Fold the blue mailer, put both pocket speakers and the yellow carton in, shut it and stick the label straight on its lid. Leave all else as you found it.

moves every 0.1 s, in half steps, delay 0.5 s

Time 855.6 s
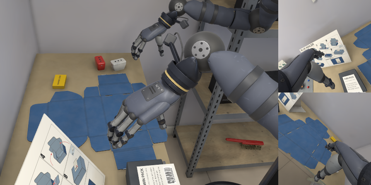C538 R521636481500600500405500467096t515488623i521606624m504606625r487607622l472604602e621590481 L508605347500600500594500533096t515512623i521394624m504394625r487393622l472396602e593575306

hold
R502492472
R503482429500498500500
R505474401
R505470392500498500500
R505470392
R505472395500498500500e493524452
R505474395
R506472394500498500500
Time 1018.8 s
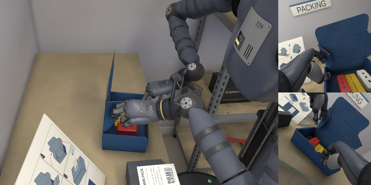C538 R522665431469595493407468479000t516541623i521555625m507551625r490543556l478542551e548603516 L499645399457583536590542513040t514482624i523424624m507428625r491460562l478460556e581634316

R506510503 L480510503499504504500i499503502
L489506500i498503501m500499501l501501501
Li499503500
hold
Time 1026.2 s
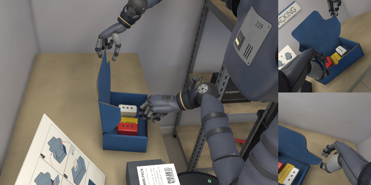C538 R481632464505593463400506502022t515529624i523565625m506566625r490541566l479540559e559566536 L522658411469595505594531485022t515471624i524434625m506435625r490460566l479461560e572636325

Rt500504500i500495500m500495500 Li500505500m500505500
Ri500495500m500495500 Lt500496500i500505500m500505500
Rt500504500i500494500m500495500 Lt500496500i500505500m500505500
Rt499504500i500494500m500495500 Lt500501500i500505500m500505500
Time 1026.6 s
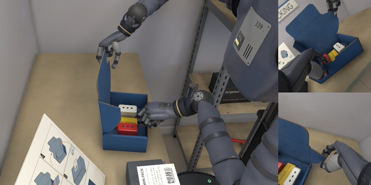C538 R482639462505592462400507504016t515531624i523562625m506562625r490541566l479540559e557569535 L520665411469595505594531485016t515469624i524438625m506438625r490460566l479461560e573636325

Rt499504500m500495500 Lt500499500i500503500m500501500
Rt500501500i500498499m500499500 Lt500491497i499503498m500503498r500500499l500500499
Rt501512495i499494497m499495497r500500499 Lt502479492i498508496m499507495r500500497l501500497
Rt503524489i497489495m499490494r500500497l500500497 Lt503469486i497513493m499512492
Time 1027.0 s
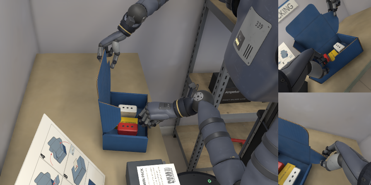C538 R482639462505592462400507504006t516535624i523556626m506557625r490541566l479540559e557569535 L520665411469595505594531485007t515465624i524443625m506444625r490460566l479461560e573636325

Rt504531484i496485493m499486491 L500500500t504471486i497514493m499512493r500500497
R501500499i496485493r500500497 Li496515493m498513493r500500497l501500497
R503498497500512494500t504529486i496484493r500500497l501501498 L500502500r500500497
R505496491501532487500m503487493l501501498 L500510500r500500497
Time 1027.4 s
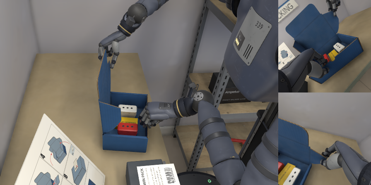C538 R481638462505592462400507504000t515537625i524552626m507553626r490541566l479540559e557569535 L520665411469595505594531485002t515464624i524447626m506448625r490460566l479461560e573636325

R507494487504546481500i494484492r500500497l501501498e468502487 L500512500t503473487r500500497l500500498
R511496488504550479500i499482492l500500498 L501512499
R514496491502550480500t502528486r500501497l500500498 Li496516492r500499497l500500498
R518498489502548480500
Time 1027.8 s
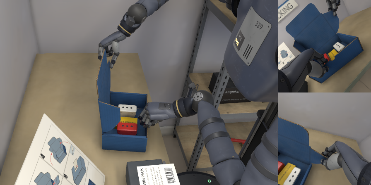C538 R481639462505592462400507504000t515540623i525551625m502551624r490541563l479540556e557569535 L520665411469595505594531485000t516461623i525447625m506449624r490460563l479461557e573636325

R524498486502544480500t501530485i496485493r500501498l500501498
R528500485501542482500 Lt501473487i491514494r499499499l500499499
R529500486501532484500r499501498 Li491516493r499499499
R534502488500520489500
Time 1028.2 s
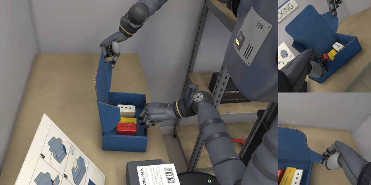C538 R483638460504593462407518533000t516540624i521551625m503552624r490541560l479541554e552569533 L520665411469595505594532485000t516460623i524447625m507449624r490460559l479461554e574636325

R536504487499506499500t501516494i503490496m502492496r500501500
R536508485499492510500t501500500i501500500m500499500r501499501 Li491517492r500499499l500499499
R532510481499478521500t500498500i499501500m499501500
R525512474498466531500t499497500i498501500m498503500
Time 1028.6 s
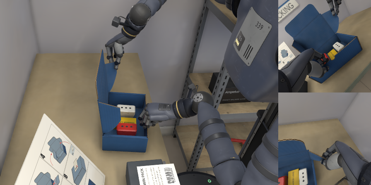C538 R488637458504593462426528561000t515539624i517551625m503552625r490542557l479541552e546571529 L520665410469595505594532486000t518460623i527447625m507450624r490459557l479461552e574636325

R516512468501458540500t499497500i498501499m499505500e526510510
R507514463503454547500t499493500i500506499m500509500r500500502l500499501e523514508
R497516462506452552500t499484499i501515499m501517500r500498503l501497503
R487520464509450555500t499483499i506515498m502515500r499499506l500498505
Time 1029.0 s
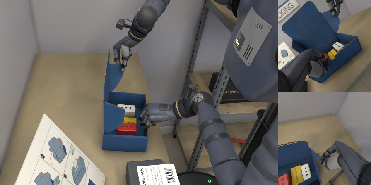C538 R495638455501593463430527566000t516538624i519553626m505552625r490542557l478542551e546573529 L520665410469595505594532485000t518460623i528447625m507450624r490458557l478460552e574636324

R478524465513450556500t499488499i507518498 Lt502475488m498513492r500499500l500499500
R469524466516452553500t500498500i510513498m502504500
R465524464517456549500t500503500r500500502l500500502e487528485
R465522464517462546500i507504500r500500502
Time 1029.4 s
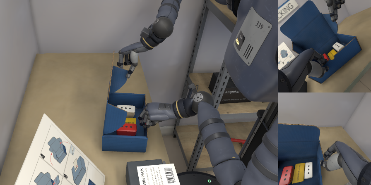C538 R498640449485591462410504543009t516533625i516557626m503557625r491541557l478541551e551575531 L520665411469595505594532485000t516459623i523446625m507449624r490458556l478459551e574636324

R466520469515470539500t500502501i503500501r500500502l501500502
R467522480514478529500i502498502r500500502
R470520491509484519500i501497502m501500501l501500502
R477516495t500501500i496495501
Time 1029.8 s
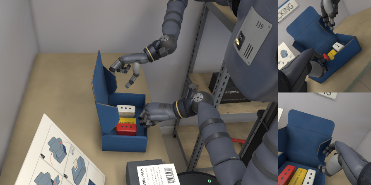C538 R493645442464585461407464507041t515518624i522576623m505572625r490540563l478539556e553582530 L520665411469595505594532485000t516460623i523446625m507449624r490457556l478458551e574636324

R486508498i495495501l500500501
R492504500m501502501 Lt501475489
Rm500503502
hold
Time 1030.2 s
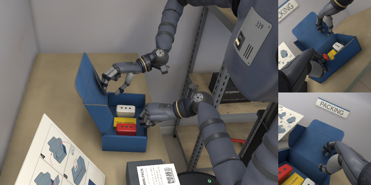C538 R485649436450577460422440481039t515521624i529578624m506571624r490540565l479539558e550588526 L520665410469595505594532485000t516459623i523446625m507449624r490457556l478458551e574636324

Rm500504502
Rm500504501
hold
hold
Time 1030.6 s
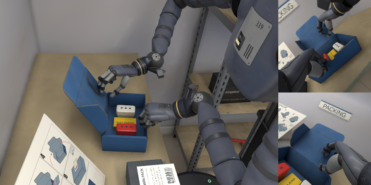C538 R482651435448576460425437478035t515522624i524573625m507570625r490540566l479539560e548590525 L520665410469595505594532485000t516459623i523446625m507449624r490457556l478458551e574636324

R510492510500500494500m500504501
R533474526502502483500
R549466541505502474500
R554474551503502470500m500502500 Lt500476488m498514491
R549484556502502466500m500500499
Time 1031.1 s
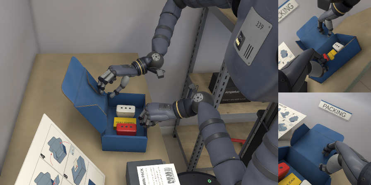C538 R482651435448576460425437478035t515522624i524572626m507571625r490540566l479539560e549590525 L520665410469595505594532485000t516459623i523446625m507449624r490457556l478458551e574636324

R540490562502500463500m500498499
R526494568500500462500
R510498572500500465500m500498500
R496498560498500473500e524458512
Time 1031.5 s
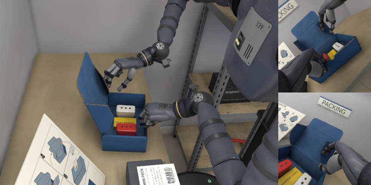C538 R491646441458583462417448477036t515522624i524572625m507574626r490540566l479539560e554583530 L520665410469595505594532485000t516459623i523446625m507449624r490457556l478458551e574636324

R494498530
Lt500477489m500515491
R500502500501500499500
hold
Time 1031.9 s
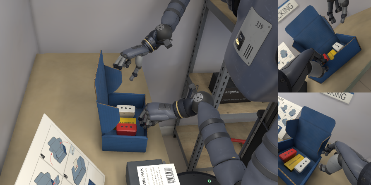C538 R499645455482591463406472478035t515522624i524572626m507573625r490540566l479539560e565570538 L520665411469595506594532485000t516459623i523446625m504449624r490457556l478458551e574636324

hold
L497502500499496499500e495498506
L494496500499492499500t499482493i497513494m498511494e492500512
L494496500t499493498i499504498m499504498e496502510
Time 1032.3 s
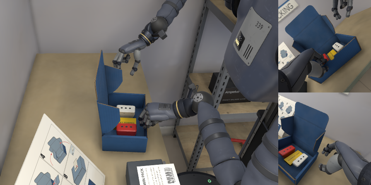C538 R499644461489592462404480478035t515522624i524572626m507572625r490540566l479539560e569565539 L520665411469595506594532485000t516459623i523446625m506449624r490457556l478458551e574636324

L497496500t500500499i500499500m500499500
Lt500501499i500497500m501498499
Lt500502499i500496500m501497499
Lt500503500i500496500m501496500
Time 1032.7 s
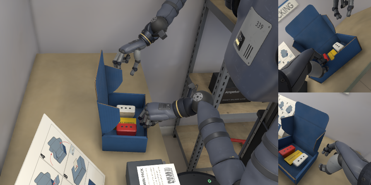C538 R499644461490592462404480478035t515522624i524572626m507572625r490540566l479539560e569564539 L520665411469595504594531487000t516460623i523447625m507449624r490457556l478458551e573636325

Lt500510501i500491500m501488501r500502503l501502502
Lm500489501r500501503l500501503
Lt500506501i500494500r500502507l500501504
Lr500500504l500501503
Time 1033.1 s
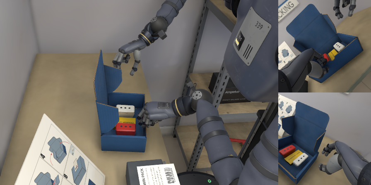C538 R499644461490592462404480478035t515522624i524572626m507572625r490540566l479539560e569564539 L519665411469595504594531488002t516462623i523445625m507447624r490457556l478458551e573636326

R501494499 L500498500r500501503l501502504
R501468493504502496500 L501484499m499500500r500500502
R501438487511504491500 L503468500r500500502l501501503
R505422483514504488500 L506460500r500500502
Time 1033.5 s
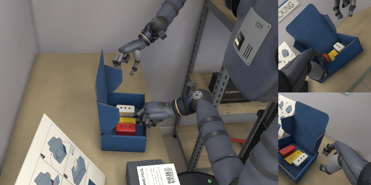C538 R498644461490592462404480478035t515522624i524572626m507572625r490540566l479539560e569564539 L519665411469595504594531488020t515471624i523436625m507436625r490458559l478459553e573636326

R508416474514504485500t500505500i500494500m500495500 L503468491498510496500t499507500i501493500m500494500r500500502
R510406463516506482500 L498486476494530492500l500500501e471474443
R508404439519508480500t500505500i500494500m500495500 L493498461493544490500r500501501e462456412
R503410409522508477500t500503499i500498499m500498499 L491500456491548489500t500502500e460448408
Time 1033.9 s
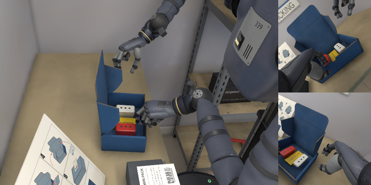C538 R498640460491593464404483479035t515522624i524572626m507572625r490540566l479539560e569563539 L519662411469595504594531488022t516472624i523435625m507434625r490459563l478461557e573636326

R488424387523508478500t501509498i499495499m500495499r500501498l500500498 L490498458493548488500e459442415
R469436381522508479500t500502500i500498500m500499500r500501500l501500500 L490498461493548488500e458434422
R451456400522508479500t500506499i499496499m500497499r500500498l500500499 L490498461490548488500
R434478433522508479500t499496501i500502500m500501500r500500501l500500501 L492498462490548488500
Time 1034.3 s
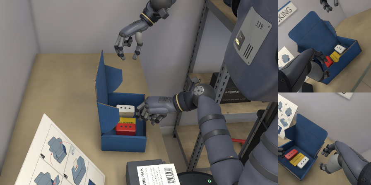C538 R501621455500597476402496482026t515526624i524567626m507568625r490540566l479539560e567559539 L520657408473596505593527474033t515477624i524429625m506429625r490459565l479461559e570634322

R417492463519508480500e433472407 L492498465493548488500
R400498484519508480500t500496501i501503501m500502501r500500501e446484414 L489500468493548488500
R413500493516506485500m500501501e461494433 L488500466491548486500
R456502497 L488500466491548486500
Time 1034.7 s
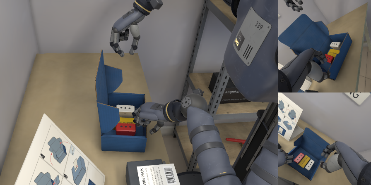C538 R497605432515599492402514488017t515532624i523563625m507564625r490541565l479539559e536545522 L518657399484598506579517441035t515478624i524428625m506429625r490460566l479461559e561622303

L491498475493536490500
L498498490
L503500500499504499500
hold
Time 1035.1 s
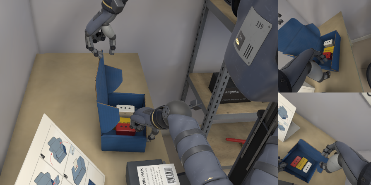C538 R479603425530595505405530497022t515529624i524565625m507565625r490540566l479539559e519537500 L517657391494600503554506416035t515478624i524428625m506428625r490460566l479461559e552606292

hold
L499500499
R499500501
R500498503
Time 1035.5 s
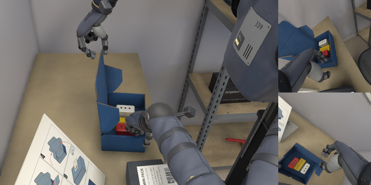C538 R476604425531595507405531499022t515528624i524565625m507566625r490540566l479539560e517537496 L515656387500600500536500407035t515478624i524428625m506428625r490460566l479461559e546595289

hold
hold
hold
R501518501 L500510500
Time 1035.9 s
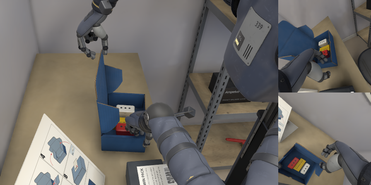C538 R476604425531595507405531499022t515528624i524565625m507566625r490540566l479539560e517537496 L515657387500600500536500407035t515478624i524428625m506428625r490460566l478461559e546595289

R504536501 L499518501
R506544503500502500500 L497522503500502500500
R503540503t500505500i500496500m500495500 L497520503
R493526502i500495500 L499516499m500498501
R480512501t500505500i500495500m500494500 L501514496m500496503
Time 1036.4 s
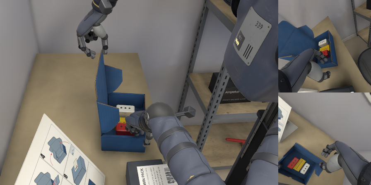C538 R476603425531595507405531499022t515528624i524565625m507566625r490540566l479539560e517537496 L515657387500600500536500407035t515478624i524428625m506428625r490460566l479461559e546595289

R467506500500500497500t500505500i500495500m500494500 Lm500494504
R458506499500500494500i500495500m500494500e489502479
R450510497500500492500t500505500i500494500m500494500 Lm500493504
R449512499500500492500t500505500i500494500m500494500 Lm500492505
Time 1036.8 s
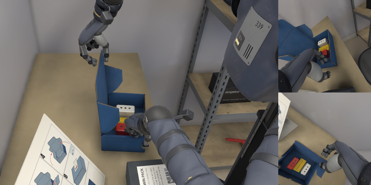C538 R477612426531595507405531499021t515529624i524565625m507565625r490540566l479539560e516541497 L514660388499600501535501406033t515478624i524428625m506432623r490460566l479461559e546596290

R456514500500500494500t500500499i500494500m500495500 Lm500491505
R467510500500500500500t500504498i499498499m500498498 Lm500490505
R489504500501500517500t502516494i498494497m499494496r500500498l500500498 Lm500489505
R510498501500500538500t503529487i497490494m499490493r500500497l501500497
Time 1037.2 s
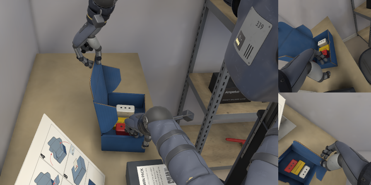C538 R471614426533594507406533499008t515535625i524558626m507557626r490540566l479539560e514543494 L514660388499600501535501406033t515478624i524428625m506432623r490460566l479461559e546596290

R526494502500500552500t504531485i497487493m498488492 Lm500488505
R531494502501500558500t504529486i496486493m498486492r500500497l501501497 Lm500487505
R530500500499500554500r500500497e512498522 Lm500487505
R524508501499500548500l500500498e505508513 Lm500487505
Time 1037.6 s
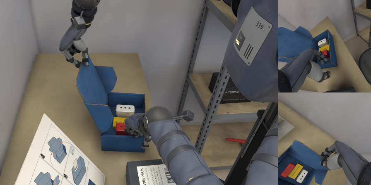C538 R462616426537593507407537499001t515536624i524552626m507552626r490540566l479539560e511546489 L515660388499600501535502406033t515478624i524428625m506432623r490460566l479461559e546596289

R520516502500500544500t504526487i498484493m498484491r500500497l500500498e497522503 Lm500486505
R520524502500500541500e491534492
R519532504500502538500t505525488i499483492m498483490r500501497l500501498 Lm500485505
R516540504501502537500
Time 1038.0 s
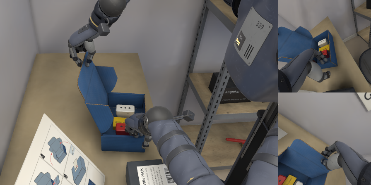C538 R466615426503600507400503499000t515541623i524552625m506553625r490540563l479539556e515544496 L515659388499600501535502406034t515478624i524428625m506431624r490460566l479461559e546596289

R513550504501500534500t505525488i500483493m499483491r500501498l500501498 Lm501485505
R510558504503500532500
R506560503501500534500 Lm501484505
R503554500501500534500r499501499l500501499e493584475
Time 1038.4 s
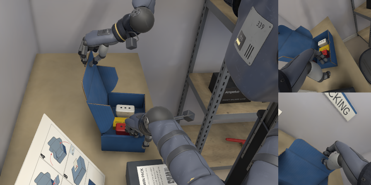C538 R469615426468595506405468499000t514543622i520554625m506554626r490540559l479540554e515546498 L515659387498600501535502406034t515478624i524428625m506430625r490460566l478461559e546596289

R501550499503500532500t503526487i496484493m496483491e502588489
R499548499501500531500e508586488 Lm500482505
R494546497501500528500e511578485 Lm500482505
R494542497502500524500t503528485r500501499e514570488 Lm500481505
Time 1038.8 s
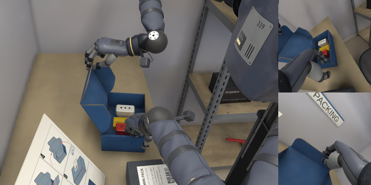C538 R472620426443582506418443500000t515545622i524556626m508556626r490541557l478541552e513557494 L515659387498600501535502406034t515478624i524428625m506430625r490460566l478461559e546596289

R494530497503500514500e510544493
R497518497502500504500 Lm500480505
hold
Lm500479505
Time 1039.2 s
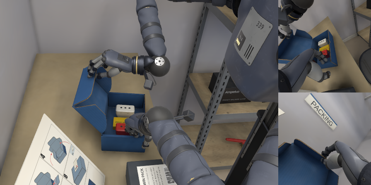C538 R471627426423564506436423500000t516542623i525555626m510555626r490542556l478542551e513574491 L515659387498600501535502406034t515478624i524428625m507430625r490460566l479461559e546596289

hold
hold
Rt504529484m495485492 Lm500478504
hold
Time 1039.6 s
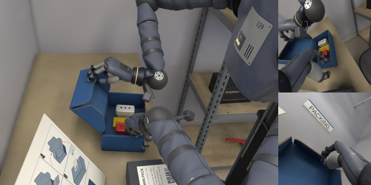C538 R470631426415553506447415500000t516542623i525555626m510555626r490543556l478542551e515583490 L515659387498600501535502406034t515478624i524428625m506430625r490460566l479461559e546596289

Lm500478504
Lm500478504
hold
R497508500 Li499501500m500478504
R504496498501500493500e506502514
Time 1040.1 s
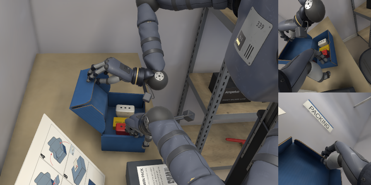C538 R471631426415553506447415501000t516542623i525555626m504555626r490543556l478542551e515583490 L515659387498600501535502406035t515478624i524428625m506430625r490460566l479461559e546596289

R513480498501500487500t504530484m504484492e512500528
R523466499502500480500e520500540 Lm500477504
R528460499502500472500e518494536 Li500501500
R531460499500500467500t503530483m496488494e510478531
R532464497502500466500
R531470499503500467500
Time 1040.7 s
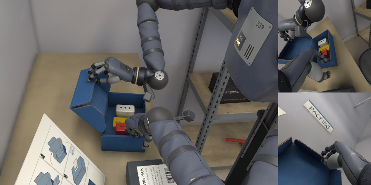C538 R471630426416554505446416500000t515542623i525554626m501555626r490543556l478542551e515583491 L515659387499600501535502406035t515478624i524428625m506429625r490460566l479461559e546596289

R528480499503500470500t503523489i496488495m500490495
R516490501502500480500t501508497i498496498m501496498
Rt501499500i500501500m501501500
Rt500498500i501502500m500502500
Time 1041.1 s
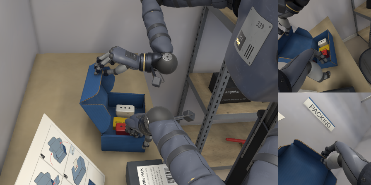C538 R478622426427568505432426500000t516542623i525554626m509554626r490543556l478542551e518581499 L515659387498600501535502406035t515478624i523428625m506429625r490460566l479461559e546596289

Rt500497500i501503500m500503500 Li500502500
Rt500496500i500504500m500504500
Rt500491500i499507499m500507499r500498504l500498504
Rt500492501i499506500r500499503l500499503 Lm499478505
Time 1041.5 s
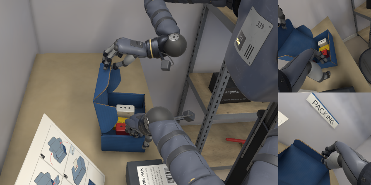C538 R485617426440580506420440500000t515542623i525555626m507555626r490543556l478542551e519576501 L515659387499600501535502406035t515478624i524428625m506429625r490460566l479461559e546596289

Ri499504500r500498507l501498506
Ri499501500m500501500r500499504
R499496499t500495501i499504500m500504500l500500503 L496516504
R512470484493496502500t500487500i500512500m499512500r500500502l500500502e491488495 L489500523
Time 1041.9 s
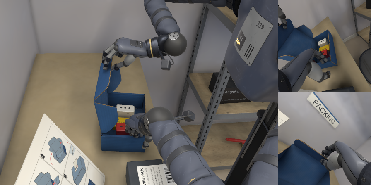C538 R485617426441581506419441499005t515539623i526558626m507558626r490543556l478542551e518576501 L515659387499600501535502406035t515478624i524428626m506428625r490460566l479461559e546596289

R517442470489492500500t500480500i500520500m499520500r500500502l500500502e487478491 L483486536
R488436478491494483500t500478500i500522500m500521500r500500502l501499502e493458504 L485480510497502500500m500480502
R454446493497498462500m500515500r500500502e502444518 L489480471499504501500i500499500
R441468499500500453500r500500502e506450522 L485482431499506504500m501515497
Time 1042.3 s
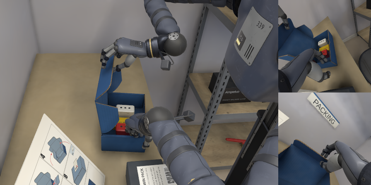C538 R485617426441581506419441499018t515531624i524564625m507564625r490540562l478540556e518576501 L515659387499600501535502406035t515478624i524428626m506429625r490460566l479461559e546596289

R439492498501500452500e502462510 L472488416500508506500m501520497
R439520498500500450500 L447490437500508506500m500519497
R446536499498500455500 L424492467499508507500m500509498
R465528503499500472500 L408490485499510507500
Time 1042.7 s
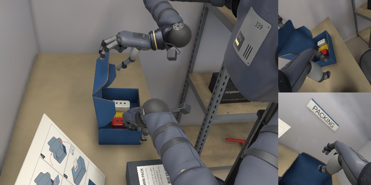C538 R486607421445583500417445500054t515513624i524582626m506582626r490540564l478539559e517572500 L512657391499600500534500406045t515478624i524429625m506408630r490460566l479461559e543596292

L405490490499510507500
L411488496499508507500
R504498498499500501500 L417488507499508507500e457494537
R503500500 L417488524499508507500
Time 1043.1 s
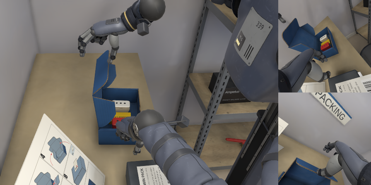C538 R474605421477597500403477500070t515505624i524589625m506589625r490540566l479539559e517563502 L506654376495600500529501404037t515478624i524428626m507425626r490460566l478461559e547587284

L421488535499508507500
L450492527
L483496512
hold
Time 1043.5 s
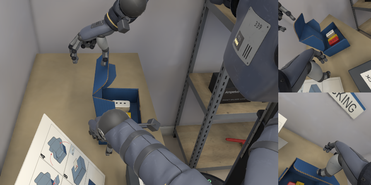C538 R470609421490599500401490500070t515505624i524589625m506589625r490540566l479539559e516564501 L486651374491600500523502403035t515478624i524428626m506428625r490460566l478461559e540585288

hold
hold
hold
R499502501
